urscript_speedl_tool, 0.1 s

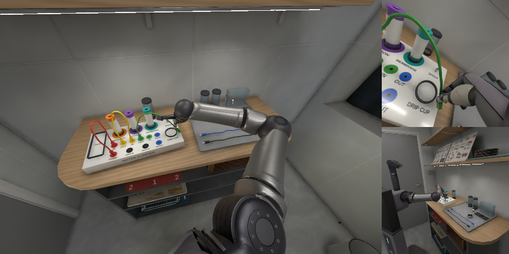R -77 445 451, -19 98 -5, -8 3 100, 0, tips 13 36 105, 13 49 107, 5 38 52, -8 36 47. Base. Head -43 45. Camera 1410, 0 70 71, 100 0 0

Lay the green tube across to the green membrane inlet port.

speedl(in_tool([0.226, -0.032, 0.061, 0.10, 1.14, -0.32]), a=5)
rq_move(255)
set_thumb([0.000, 0.000, 0.000])
set_index([0.000, 0.000, 0.000])
set_middle([0.000, 0.000, 0.000])
set_ring([0.000, 0.000, 0.000])
set_base([0.000, 0.000, 0.00])
set_head([0.00, 0.00])
